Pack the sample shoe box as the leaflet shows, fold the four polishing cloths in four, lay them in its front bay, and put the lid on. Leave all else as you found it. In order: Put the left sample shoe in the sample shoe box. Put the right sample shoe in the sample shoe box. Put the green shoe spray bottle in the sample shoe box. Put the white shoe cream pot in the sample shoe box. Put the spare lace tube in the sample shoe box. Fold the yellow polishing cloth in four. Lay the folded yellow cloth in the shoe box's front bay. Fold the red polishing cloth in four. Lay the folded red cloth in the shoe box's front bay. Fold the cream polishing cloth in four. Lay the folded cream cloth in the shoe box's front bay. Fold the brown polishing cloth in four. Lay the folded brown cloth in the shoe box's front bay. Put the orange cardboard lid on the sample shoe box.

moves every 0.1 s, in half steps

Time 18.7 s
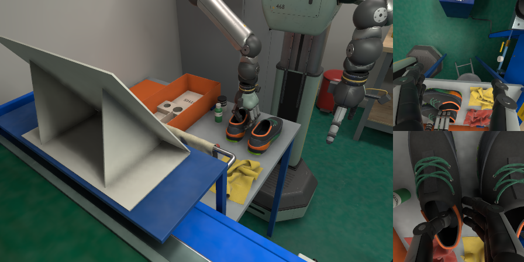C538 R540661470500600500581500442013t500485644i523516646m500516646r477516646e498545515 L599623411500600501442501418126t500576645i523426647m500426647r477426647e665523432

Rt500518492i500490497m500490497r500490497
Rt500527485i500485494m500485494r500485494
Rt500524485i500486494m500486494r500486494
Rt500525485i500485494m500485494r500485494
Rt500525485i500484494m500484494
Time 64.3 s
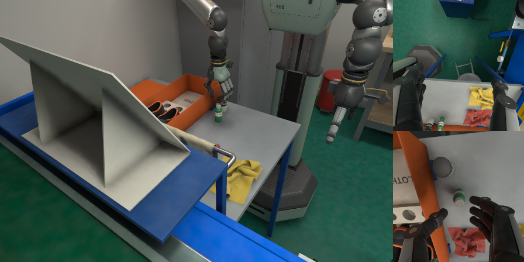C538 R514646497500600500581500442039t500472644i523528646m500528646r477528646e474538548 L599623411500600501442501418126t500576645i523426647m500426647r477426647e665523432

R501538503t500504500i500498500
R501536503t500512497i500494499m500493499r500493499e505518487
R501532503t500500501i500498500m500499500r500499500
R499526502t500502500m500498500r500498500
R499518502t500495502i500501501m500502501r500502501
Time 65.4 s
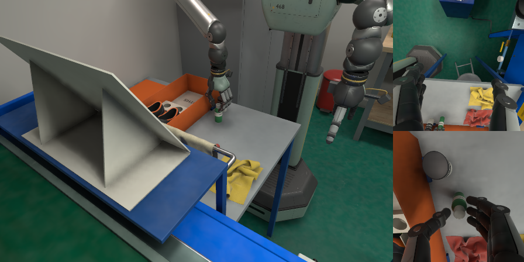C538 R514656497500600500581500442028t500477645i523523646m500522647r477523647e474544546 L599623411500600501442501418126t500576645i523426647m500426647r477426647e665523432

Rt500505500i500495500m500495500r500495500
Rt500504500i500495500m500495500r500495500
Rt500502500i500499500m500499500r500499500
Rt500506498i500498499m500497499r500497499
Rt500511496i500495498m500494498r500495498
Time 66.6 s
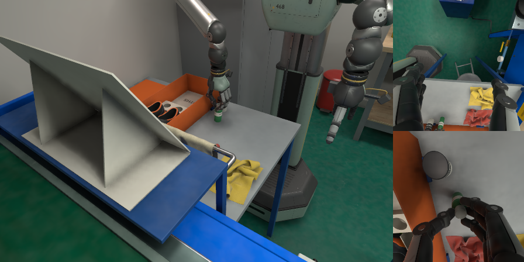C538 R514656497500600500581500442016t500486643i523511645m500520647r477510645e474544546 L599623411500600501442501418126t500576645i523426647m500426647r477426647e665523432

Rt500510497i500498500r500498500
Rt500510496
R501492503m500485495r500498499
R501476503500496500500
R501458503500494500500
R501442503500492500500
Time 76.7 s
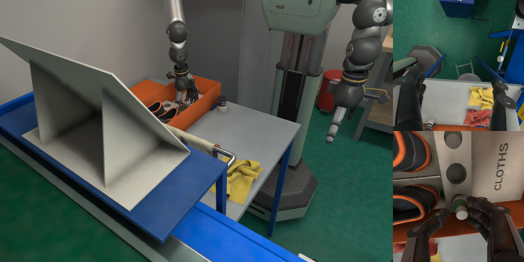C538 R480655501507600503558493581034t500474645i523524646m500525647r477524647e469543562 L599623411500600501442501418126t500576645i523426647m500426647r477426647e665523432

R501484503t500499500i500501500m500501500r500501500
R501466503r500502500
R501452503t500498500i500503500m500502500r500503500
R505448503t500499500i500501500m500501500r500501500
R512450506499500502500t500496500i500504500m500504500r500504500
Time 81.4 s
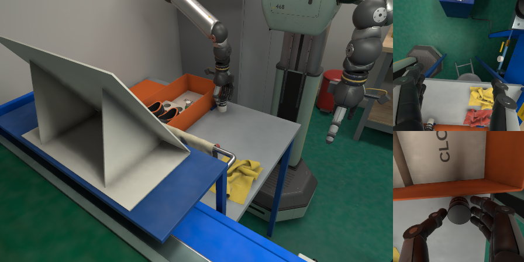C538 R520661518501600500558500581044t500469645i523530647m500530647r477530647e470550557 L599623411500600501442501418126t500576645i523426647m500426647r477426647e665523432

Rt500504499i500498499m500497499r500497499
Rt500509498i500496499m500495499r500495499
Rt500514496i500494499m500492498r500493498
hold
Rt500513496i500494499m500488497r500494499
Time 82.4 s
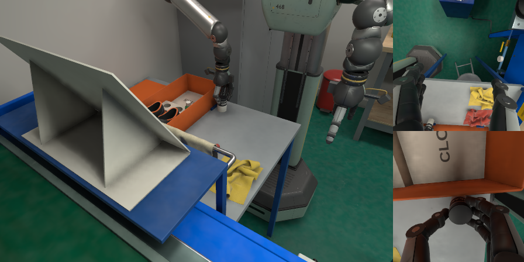C538 R520661518501600500558500581038t500475644i523521645m500531647r477519645e470550557 L599623411500600501442501418126t500576645i523426647m500426647r477426647e665523432

hold
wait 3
R501486503
R501472503499500502500
R502456501
R504444502e499460506
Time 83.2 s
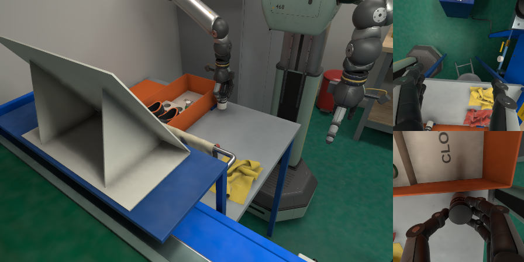C538 R520656518500600500558500581038t500475644i523521645m500531647r477519645e470546558 L599623411500600501442501418126t500576645i523426647m500426647r477426647e665523432

R501432503e502454510
R498424504e500448518
R492418503
R484416501
R476434499
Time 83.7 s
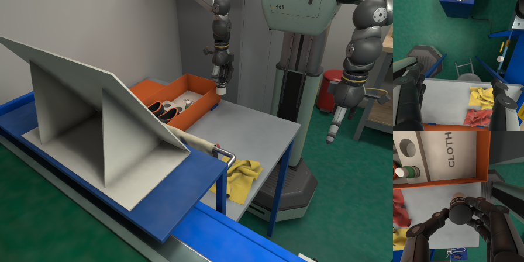C538 R518635518500600499558501581038t500475644i523521645m500531647r477519645e469533564 L599623411500600501442501418126t500576645i523426647m500426647r477426647e665523432

R470458498
R458480498
R445494498
R430500500
R419500500e496504543
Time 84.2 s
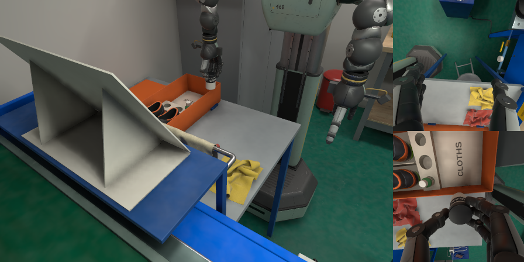C538 R505630517500600500558500581038t500475644i523521645m500531647r477519645e468531576 L599623411500600501442501418126t500576645i523426647m500426647r477426647e665523432

R413500498e496504538
R411498497e498506530
R414500496e499504520
R420500494
R432502492
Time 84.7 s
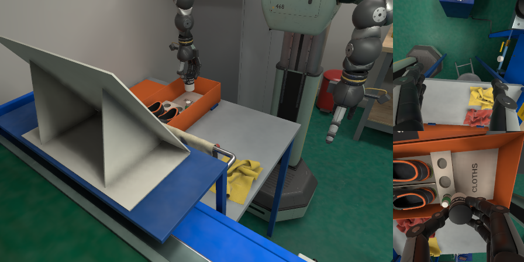C538 R481630516500600500558500581038t500475644i523521645m500531647r477519645e467533584 L599623411500600501442501418126t500576645i523426647m500426647r477426647e665523432

R444504491
R458518489
R467534490
R476550490
R484560492
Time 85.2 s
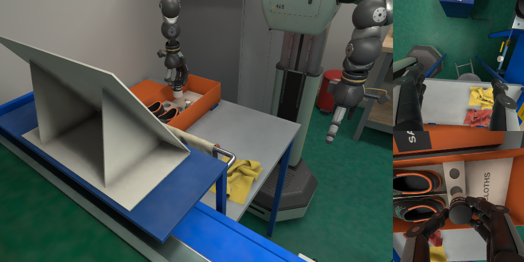C538 R469638513500600500558500581038t500475644i523521645m500531647r477519645e467536581 L599623411500600501442501418126t500576645i523426647m500426647r477426647e665523432

R489552494
R496536495
R501518498
R502504501
hold
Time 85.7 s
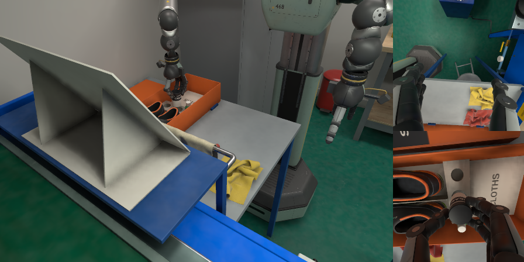C538 R467647511500600500558500581038t500475644i523521645m500531647r477519645e467540578 L599623411500600501442501418126t500576645i523426647m500426647r477426647e665523432

hold
hold
R499504502499500497500e502500488
R500512500e502502483
R500514500502500496500
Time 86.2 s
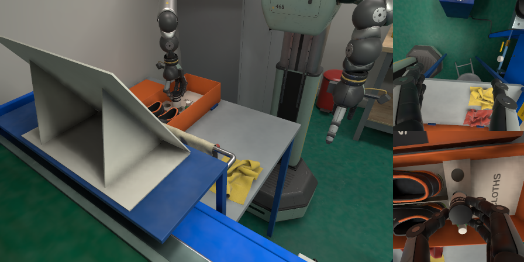C538 R467649511501600500558499581038t500475644i523521645m500531647r477519645e467540577 L599623411500600501442501418126t500576645i523426647m500426647r477426647e665523432

R500512500502500496500
R502508501
hold
hold
R501496503
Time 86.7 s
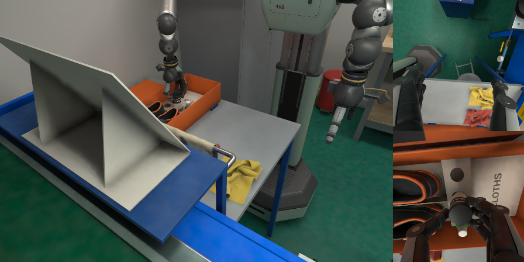C538 R467651511502600501558498581038t500475644i523521645m500531647r477519645e467541576 L599623411500600501442501418126t500576645i523426647m500426647r477426647e665523432

hold
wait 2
R502500501
R502502501
R502504501
R502504501
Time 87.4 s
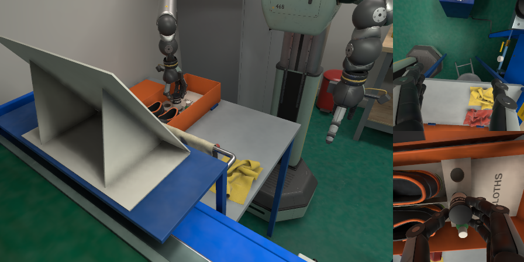C538 R467652511502600501558498581038t500475644i523521645m500531647r477519645e467541575 L599623411500600501442501418126t500576645i523426647m500426647r477426647e665523432

R502504501
R502506501
R501506503
R501506503
R501506503501500498500
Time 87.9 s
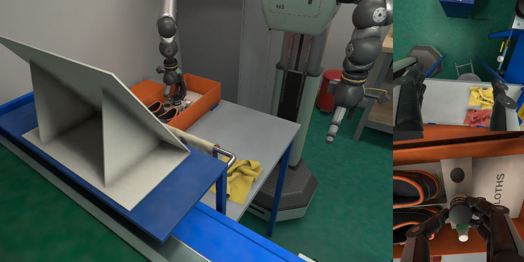C538 R467654511503600501558498581038t500475644i523521645m500531647r477519645e467542575 L599623411500600501442501418126t500576645i523426647m500426647r477426647e665523432

R502506501
R502506501
R502506501
R502506501
R502506501
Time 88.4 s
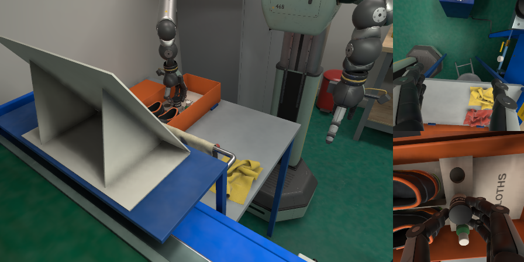C538 R467656511503600501558497581038t500475644i523521645m500531647r477519645e467544574 L599623411500600501442501418126t500576645i523426647m500426647r477426647e665523432

R502506501
R502506501
R501506503
R501504503
R502504501
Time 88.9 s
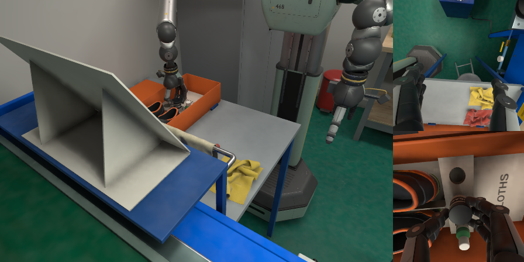C538 R466658511503600501558497581038t500475644i523521645m500531647r477519645e467545573 L599623411500600501442501418126t500576645i523426647m500426647r477426647e665523432

R502506501
R502506501
R502506501
R502504501
R503504504
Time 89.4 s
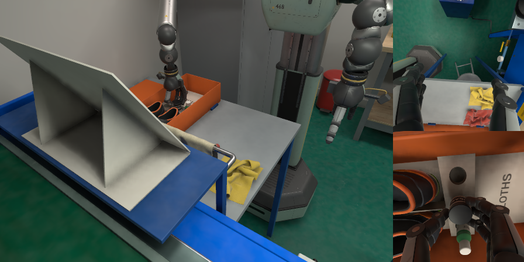C538 R466660511503600501558497581038t500475644i523521645m500531647r477519645e467546572 L599623411500600501442501418126t500576645i523426647m500426647r477426647e665523432

hold
R502498501
R501498503
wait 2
R502498501
hold
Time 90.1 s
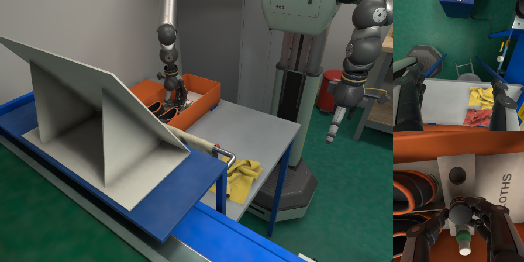C538 R467660511503600501558497581038t500475644i523521645m500530647r477519645e467546572 L599623411500600501442501418126t500576645i523426647m500426647r477426647e665523432

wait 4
Rt500510498i500498500m500486497
Rt500508498i500499500m500488497r500499500
Rt500506499i500500501m500490498
Rt500503499i500500499m500496499r500499500
Rt500500499i500500499m500501500r500500499
Rr500501500
Rt500499500i500501500
Ri500501500m500501500r500502500
Rt500498500i500503500m500502500r500503500
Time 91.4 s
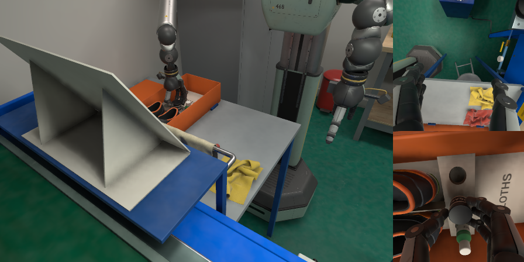C538 R467660511503600501558497581043t500472644i523522645m500533647r477521645e467546572 L599623411500600501442501418126t500576645i523426647m500426647r477426647e665523432

Rt500496500i500505500m500504500r500505500
Ri500504500m500503500r500503500
Ri500505501m500501500r500505501
Rt500498500i500504501m500498499r500505501
Rt500495500i500507501m500501499r500508501
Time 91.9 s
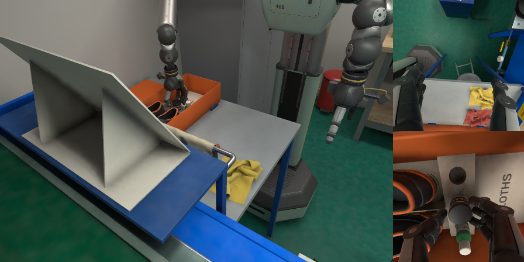C538 R467660511503600501558497581048t500469644i523529646m500534646r477528646e467546572 L599623411500600501442501418126t500576645i523426647m500426647r477426647e665523432

Rm500501500
Rt500496501m500500501r500505501
hold
Rm500499500
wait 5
R504498502
hold
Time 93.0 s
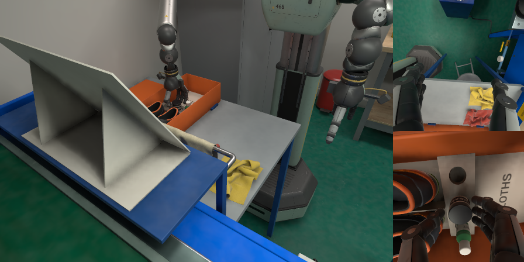C538 R467660511503600501558497581053t500464645i523533646m500534647r477534647e467546572 L599623411500600501442501418126t500576645i523426647m500426647r477426647e665523432

hold
R501484503
R501466503
R501450503
R500438500
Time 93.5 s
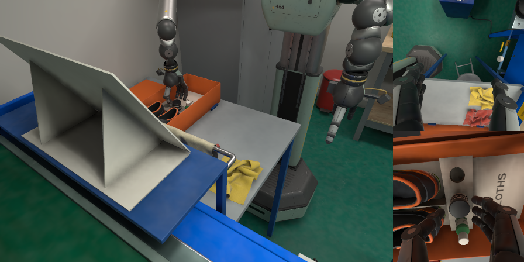C538 R467654511503600501558497581053t500464645i523533646m500534647r477534647e466543575 L599623411500600501442501418126t500576645i523426647m500426647r477426647e665523432

R499438502499504502500
R499444502499510502500
R496452498496518503500
R491458495494526503500
R487462491492528503500
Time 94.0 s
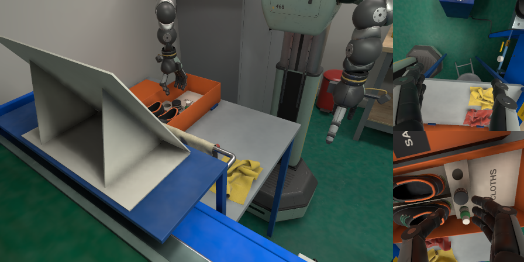C538 R465640510501600497568501573053t500464645i523534646m500534647r477534647e467538580 L599623411500600501442501418126t500576645i523426647m500426647r477426647e665523432

R482466486492528503500
R480468483493528505500
R480470478493528505500e502486492
R478474477491528504500
R476476476491528504500
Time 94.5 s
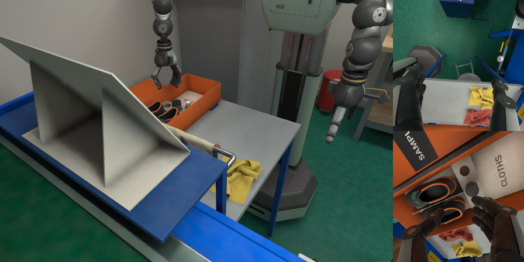C538 R459632504495599490585509552053t500464645i523534646m500534647r477534647e467536582 L599623411500600501442501418126t500576645i523426647m500426647r477426647e665523432

R476480476494528503500
R479482475494528503500
R479486475492528503500
R479488475490528502500t500501500m500499500
R481490476488526501500
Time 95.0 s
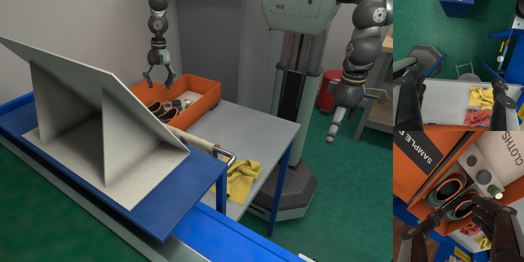C538 R452628497490598485595514527053t500464645i523534646m500534647r477534647e467535579 L599623411500600501442501418126t500576645i523426647m500426647r477426647e665523432

R479488475489528499500
R477488475490528497500
R478490473489526499500
R476492472491528500500i500500501r500499500
R477492470491528500500
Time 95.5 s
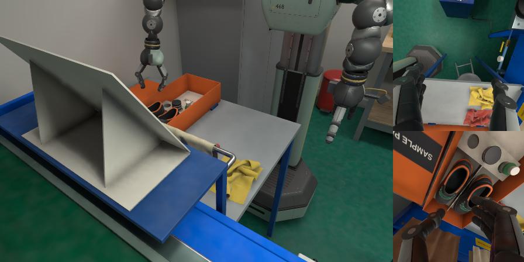C538 R446625489486597479599514499052t500465645i523534646m500534647r477534647e467537576 L599623411500600501442501418126t500576645i523426647m500426647r477426647e665523432

R476490467489528499500i500499500
R475492469489528499500e503502472
R475494469489526499500t500501500m500499500e504498471
R475492466489526499500
R473494466489528499500
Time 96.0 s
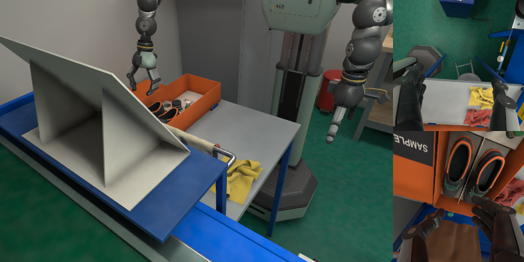C538 R438624480482595474595511473051t500465645i523533646m500533647r477533647e468537569 L599623411500600501442501418126t500576645i523426647m500426647r477426647e665523432

R474494464489528499500
R476496467492526498500t500501500i500499500m500499500r500499500
R479496471494522499500
R483496476493518501500
R490498484496512500500
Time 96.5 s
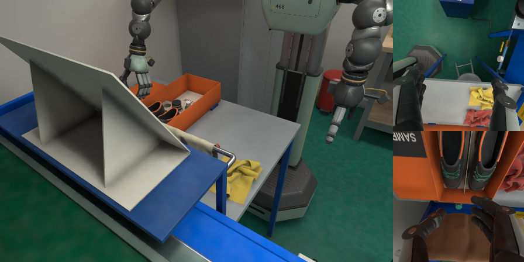C538 R431623471477593472587507451049t500466645i523532646m500533647r477532647e469539561 L599623411500600501442501418126t500576645i523426647m500426647r477426647e665523432

R496498495497506501500
R500498500
R501498503
hold
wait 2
L502500501
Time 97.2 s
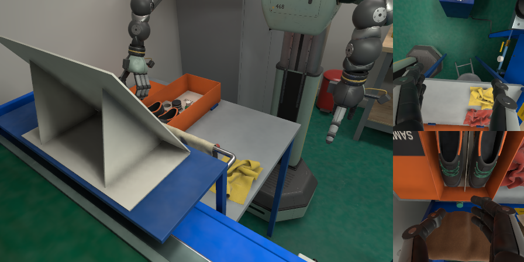C538 R431623470476593472586507449049t500466645i523532646m500532647r477532647e469539560 L599623411500600501442501418126t500576645i523426647m500426647r477426647e665523432

R502496501e502502492 L501504503e494508499
Re504506493 L501510503e494514499
Re504512493 L502516501e494520499
R503498504e503514495 L502522501e494524499
Re503516495 L503528504e494530499
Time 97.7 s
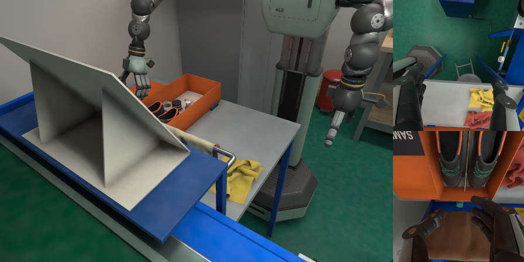C538 R431623470475593472586507449049t500466645i523532646m500532647r477532647e470541560 L599627411500600501442501418126t500576645i523426647m500426647r477426647e665527432

Re504520493 L501530503e494534499
Re504522493 L502534501e494538499
Re504522493 L502538501e494540499
R502496501e505522491 L501540503e495542497
Re505522491 L501540503e495540497
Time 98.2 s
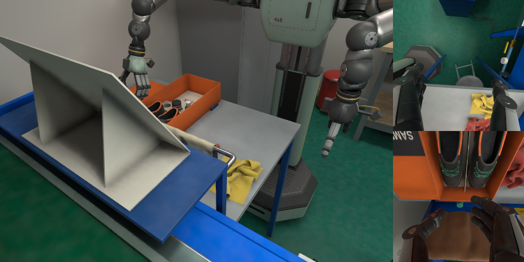C538 R430623470475593472586507449049t500466645i523532646m500532647r477532647e470546561 L599637411500600501442501418126t500576645i523426647m500426647r477426647e665537432

Re506520492 L502538501e494538499
Re507524490 L504538502e494542499
Re507524490 L501534503e496542500
R503498504e507524490 L501532503e496538500
Re507520490 L502530501e494532499
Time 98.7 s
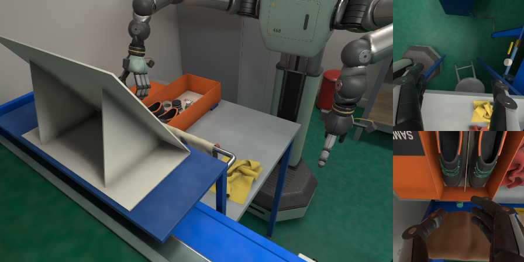C538 R430623469475593472586507449049t500466645i523532646m500532647r477532647e472552561 L599648411500600501442501418126t500576645i523426647m500426647r477426647e665548432

Re506516489 L502524501e494528499
R502500501 L501518503e495522497
Re503510490 L501514503e495516497
L502508501
hold
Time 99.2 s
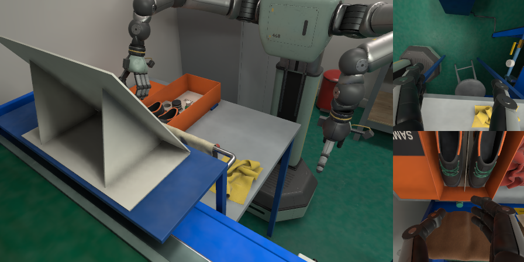C538 R431623469475593472586507449049t500466645i523532646m500532647r477532647e472555560 L599653411500600501442501418126t500576645i523426647m500426647r477426647e665553432

hold
hold
R497500496498502499500
R491502486t500501500
R485506476497502501500
R481508472495502502500
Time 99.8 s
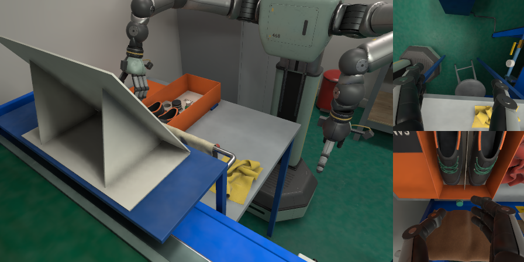C538 R428624466475592471585506447049t500466645i523532646m500532647r477532647e473556556 L599653411500600501442501418126t500576645i523426647m500426647r477426647e665553432

R478512468495504502500
R476514467495504502500m500499500r500499500
R476518467494504503500
R479522471494504503500
R481522472492504503500 L501498503
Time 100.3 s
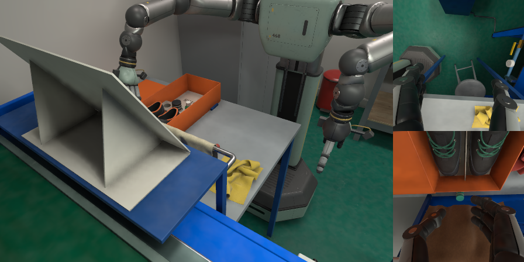C538 R422629457473590467583505444048t500466645i523532646m500532647r477532647e476560547 L599653411500600501442501418126t500576645i523426647m500426647r477426647e665553432

R483524476493504501500t500501500i500499500m500499500
R484524478495504502500
R488526480495504502500
R489530483
R489534487
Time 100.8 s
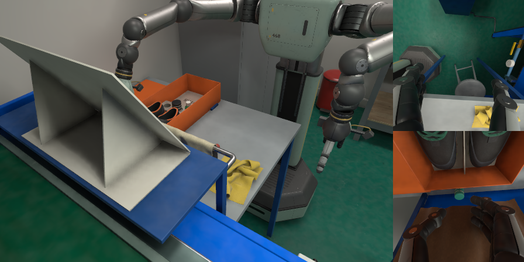C538 R417637450471589464581502441047t500467645i523531646m500531647r477532647e478566539 L599653411500600501442501418126t500576645i523426647m500426647r477426647e665553432

R489534490499500502500
R493532492
R496526495
R498518499
R502510501
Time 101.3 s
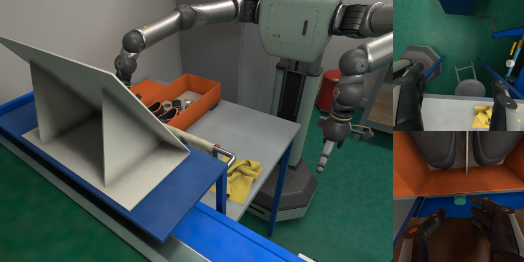C538 R414645447471588464581503441047t500467645i523531646m500531647r477532647e482572533 L599653411500600501442501418126t500576645i523426647m500426647r477426647e665553432

hold
hold
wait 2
R503498506
R505498507
R505498507
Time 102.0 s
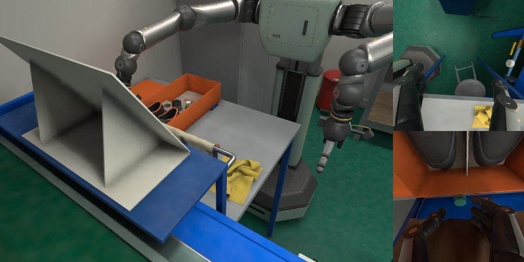C538 R414645447470588464581503441047t500467645i523531646m500531647r477532647e481572534 L599653411500600501442501418126t500576645i523426647m500426647r477426647e665553432

hold
hold
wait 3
R503500504
hold
R501504503
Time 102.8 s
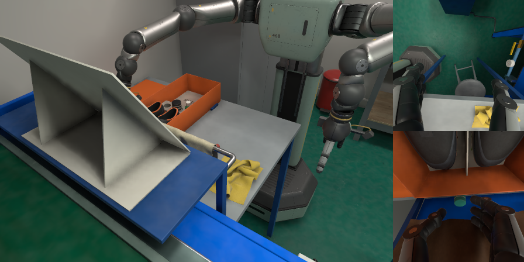C538 R415646448471588464581503441047t500467645i523531646m500531647r477532647e481572534 L599653411500600501442501418126t500576645i523426647m500426647r477426647e665553432

R500506500
R500508500
R500508500
R502508501
R502506501
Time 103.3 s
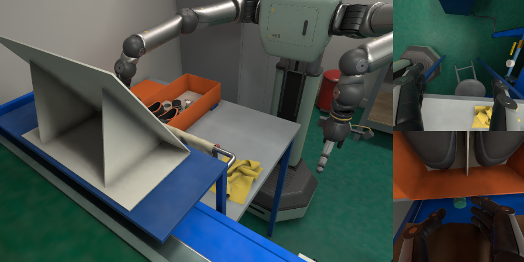C538 R414648446471588464581503441047t500467645i523531646m500531647r477532647e484574530 L599653411500600501442501418126t500576645i523426647m500426647r477426647e665553432

R499506502
R500508500
R502510501
R502510501
R501508503
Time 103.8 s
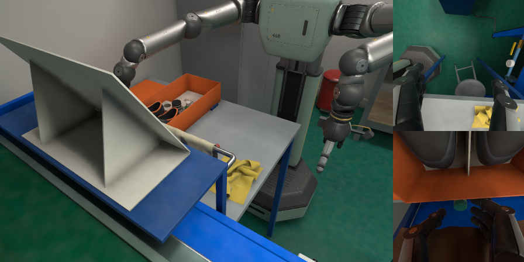C538 R412651445471588464581503441047t500467645i523531646m500531647r477532647e488578524 L599653411500600501442501418126t500576645i523426647m500426647r477426647e665553432

R502508501
R502508501
R501506503
R502506501
R501508503
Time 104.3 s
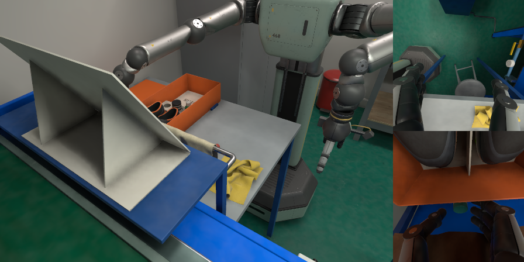C538 R412653444471588464581503442047t500467645i523531646m500531647r477532647e491582521 L599653411500600501442501418126t500576645i523426647m500426647r477426647e665553432

R503508504
R503506504
R503504504
hold
hold
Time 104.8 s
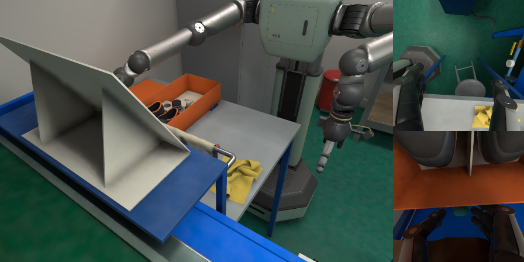C538 R411655443471588464581503441047t500467645i523531646m500531647r477532647e492584521 L599653411500600501442501418126t500576645i523426647m500426647r477426647e665553432

hold
hold
hold
R505498507e495498504
R507498508e495496506
hold
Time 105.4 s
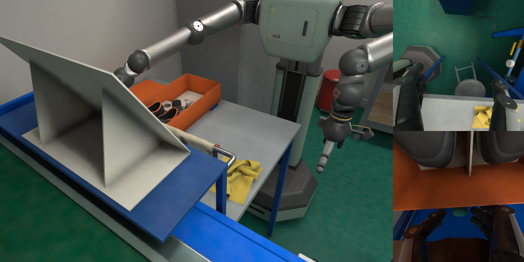C538 R411655443471588464581503442047t500467645i523531646m500531647r477532647e491583522 L599653411500600501442501418126t500576645i523426647m500426647r477426647e665553432

hold
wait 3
Rt500503500i500498500m500498500r500498500
Rt500504499i500499500
Rt500509498i500496499m500495499r500495499
Rt500515496i500492499m500492498r500492498
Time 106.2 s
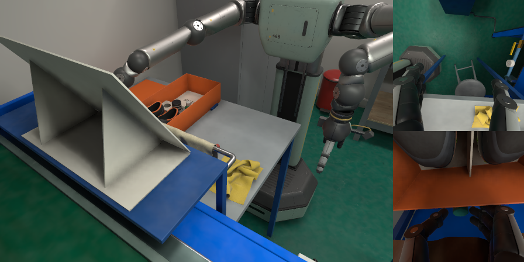C538 R411655443471588464581503441038t500473644i523529646m500528646r477528646e491583522 L599653411500600501442501418126t500576645i523426647m500426647r477426647e665553432

Rt500515496i500492499m500492498r500492498
Rt500512497i500492499m500492499r500492499
Rt500509498i500493499m500493499r500494500
Rt500508498i500494499m500491499r500495500
Rt500508497m500490498r500495499
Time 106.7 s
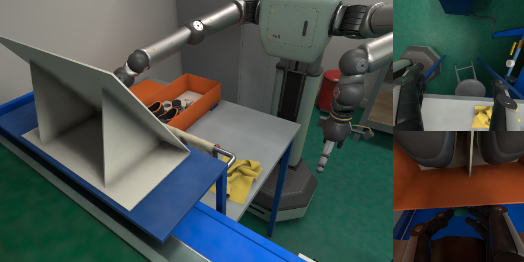C538 R411655443471588464581503442025t500483642i523518645m500526647r477518645e491583522 L599653411500600501442501418126t500576645i523426647m500426647r477426647e665553432

Rt500509498i500497500m500488498
Ri500497500r500497500
Rr500498500
Rt500509497i500498500m500486497r500498500
Rt500510497i500498500r500498500
Rm500485497r500498500
Ri500498500r500498500
